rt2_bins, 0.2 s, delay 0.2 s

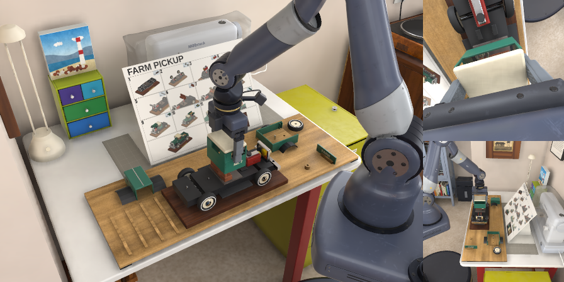R 438 -42 162, 0 0 -100, -81 58 0, 88. Camera 149 732 822, 31 -73 -61, -92 -39 0

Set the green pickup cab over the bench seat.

0 127 128 124 127 127 128 78
